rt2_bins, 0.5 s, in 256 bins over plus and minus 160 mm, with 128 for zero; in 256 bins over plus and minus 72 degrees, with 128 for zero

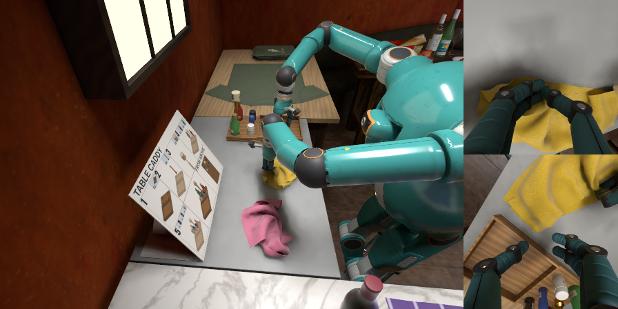R 409 -256 96, 0 0 -100, 72 70 0, 36, tips 0 -27 146, 12 25 146, -12 26 147. L 454 -103 17, -1 -21 -98, -25 -95 21, 0, tips 0 7 145, 12 -2 146, -12 -3 145. Base. Camera 484 719 711, 11 -78 -61, -99 -11 -4

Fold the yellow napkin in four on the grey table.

0 129 127 128 128 128 166 183 128 128 128 128 128 128 128 128 128 128 128 128 128 128 128 255 128 128 128 128 128 128 128 128 128 128 128 128
